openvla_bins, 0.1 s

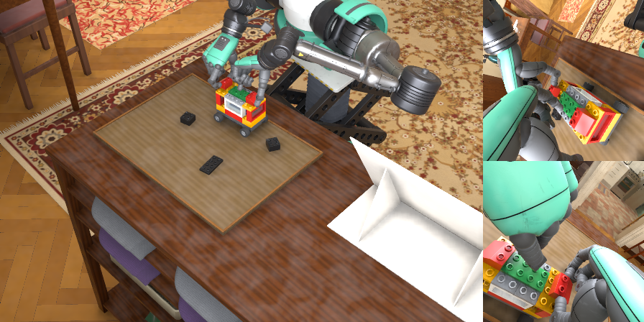R -48 -213 1691, 4 74 67, -67 52 -54, 16, tips 17 25 106, 17 68 108, 7 45 62, -10 43 56, -22 42 51. L 20 -178 1616, -23 82 52, 51 56 -66, 49, tips 15 -3 124, 15 -90 125, 6 -44 74, -10 -41 65, -22 -39 60. Base. Camera 1969, -1 -71 -70

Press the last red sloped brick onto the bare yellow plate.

128 129 129 128 128 128 3 128 128 128 128 128 128 128 128 128 128 128 128 128 128 128 128 128 128 128 128 128 129 128 128 128 128 128 128 128 128 128 128 128 128 128 128 128 128 128 128
